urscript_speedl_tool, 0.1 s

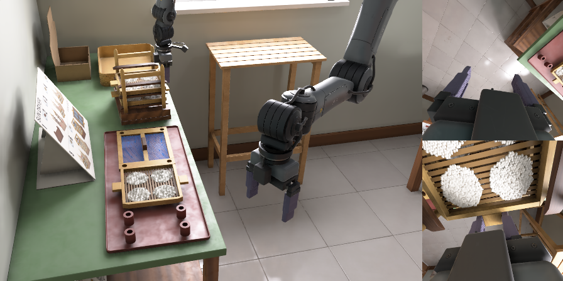R -186 812 1792, 0 100 0, -29 0 96, 39. L 140 638 759, 0 100 0, -67 0 74, 94. Base. Camera 947, 1 53 85, 100 -2 0

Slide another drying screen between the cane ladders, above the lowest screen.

speedl(in_tool([0.000, 0.000, 0.000, 0.00, 0.00, 0.00]), a=5) # right
rq_move(78) # right
speedl(in_tool([0.000, 0.000, 0.000, 0.00, 0.00, 0.00]), a=5) # left
rq_move(0) # left
set_base([0.000, 0.000, 0.00])
